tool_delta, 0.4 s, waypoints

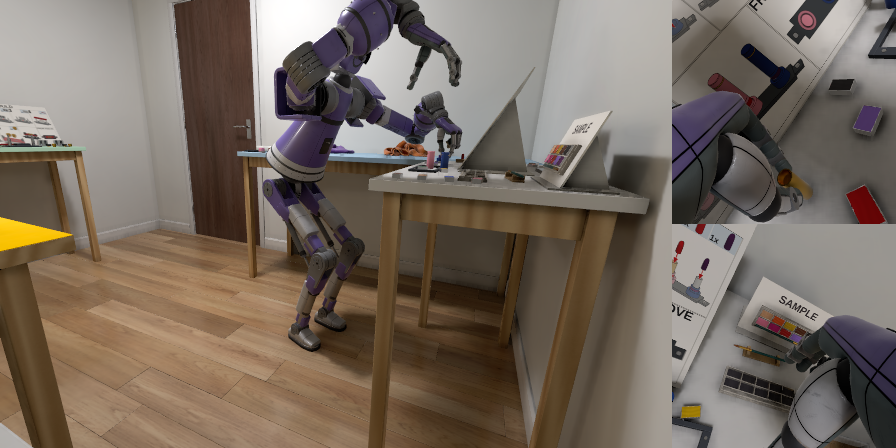R 242 -147 862, 0 100 0, 78 0 -62, 96, tips 15 -12 123, 21 106 124, 4 106 125, -13 107 122. L 420 40 1217, 0 100 0, -55 0 83, 5, tips 15 -33 124, 16 -61 125, 7 -43 74, -10 -40 66. Base. Camera 929, 1 26 97, 100 -2 0

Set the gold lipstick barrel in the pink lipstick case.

L487511456500500500496t502482494i502517494m500500497r500500497 B500500500
